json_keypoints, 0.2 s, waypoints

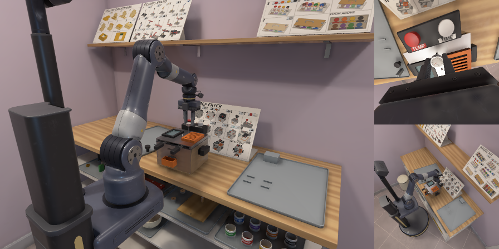R 545 53 209, -1 -1 -100, 7 -100 1, 30. Base. Camera -376 -580 563, 78 55 -31, 57 -82 0
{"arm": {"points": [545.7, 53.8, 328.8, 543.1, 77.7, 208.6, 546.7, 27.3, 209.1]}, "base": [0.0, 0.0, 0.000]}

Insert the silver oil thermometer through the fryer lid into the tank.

{"arm": {"points": [546.0, 53.8, 307.1, 544.6, 62.8, 187.0, 546.0, 42.2, 187.2]}, "base": [0.0, 0.2, 0.000]}
